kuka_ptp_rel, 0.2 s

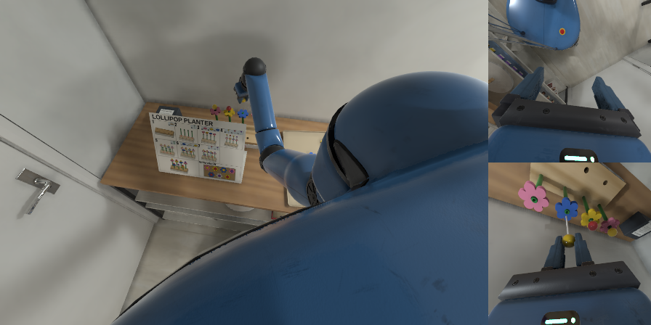R joints 23 32 88 6 -95 -12, 650 -430 252, 42 -7 -91, 15 99 0, 23. L joints -1 -52 143 0 -92 0, 138 215 113, 0 0 -100, 0 100 0, 94. Torso joints 755. Base. Camera 84 -38 864, 41 -29 -87, -58 -82 0

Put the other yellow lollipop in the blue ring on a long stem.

R: PTP_REL {A1 -0.38, A2 -0.71, A3 -0.36, A4 -0.17, A5 1.11, A6 0.23}
R: GRIP(0.0)
L: PTP_REL {A1 0.08, A2 -0.01, A3 0.00, A4 0.00, A5 0.02, A6 -0.08}
